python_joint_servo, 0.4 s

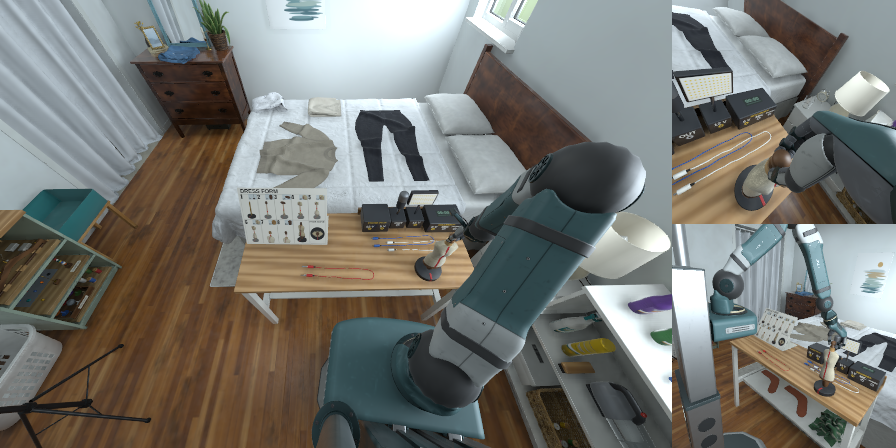R joints 28 35 121 -6 34, 516 -205 291, 12 31 -94, 57 -80 -19, 18, tips 14 30 124, 21 61 125, 4 65 125. Torso joints 817. Base. Head 7 55. Camera 12 182 1019, 58 7 -81, 12 -99 0
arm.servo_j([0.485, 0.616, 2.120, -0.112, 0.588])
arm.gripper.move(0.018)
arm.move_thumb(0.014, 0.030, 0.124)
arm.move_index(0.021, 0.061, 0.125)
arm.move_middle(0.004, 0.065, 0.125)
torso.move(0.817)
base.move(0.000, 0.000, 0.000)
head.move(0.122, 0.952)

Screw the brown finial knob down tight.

arm.servo_j([0.486, 0.617, 2.117, -0.101, 0.594])
arm.gripper.move(0.069)
arm.move_thumb(0.015, -0.012, 0.123)
arm.move_index(0.015, 0.105, 0.123)
arm.move_middle(0.006, 0.044, 0.077)
base.move(0.000, 0.000, -0.001)
